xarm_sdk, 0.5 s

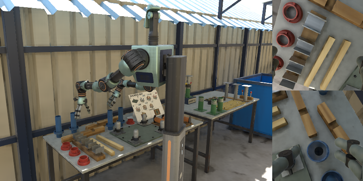R 608 -333 233, 34 38 -86, 74 -67 -1, 57, tips 0 -38 145, 12 36 146, -12 36 146. L 620 38 250, 0 0 -100, 0 -100 0, 126, tips 0 75 145, 12 -74 147, -12 -74 147. Base. Camera -504 1378 827, 43 -88 -22, -90 -44 1
right.set_servo_cartesian([608.0, -333.2, 232.8, -179.5, -30.8, 47.7])
right.set_gripper_position(386)
right.move_thumb(0.0, -38.1, 145.2)
right.move_index(11.5, 36.2, 146.4)
right.move_middle(-11.5, 36.2, 146.4)
left.set_servo_cartesian([620.3, 37.7, 249.8, -179.9, 0.1, 0.0])
left.set_gripper_position(850)
left.move_thumb(0.0, 75.2, 145.4)
left.move_index(11.5, -74.1, 146.5)
left.move_middle(-11.5, -74.1, 146.5)
base.move(0.0, 0.0, 0.0)

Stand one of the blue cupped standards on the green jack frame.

right.set_servo_cartesian([608.6, -332.4, 219.0, -179.7, -31.4, 46.4])
right.set_gripper_position(416)
right.move_thumb(0.0, -40.8, 145.2)
right.move_index(11.5, 38.9, 146.4)
right.move_middle(-11.5, 38.9, 146.4)
left.set_servo_cartesian([620.7, 37.7, 249.6, -179.9, 0.1, 0.0])
